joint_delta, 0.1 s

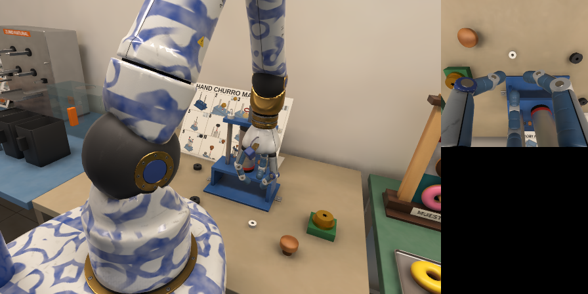R joints 25 22 14 128 -10 31 -62, 405 -78 148, 1 0 -100, 51 86 0, 31, tips 0 -24 147, 20 12 147, -21 12 147. Torso joints 579. Base. Camera -162 -204 511, 83 34 -44, 40 -91 5

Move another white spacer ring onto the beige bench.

R509427530448542629482499t500500500i500500500m500501500 B500500500
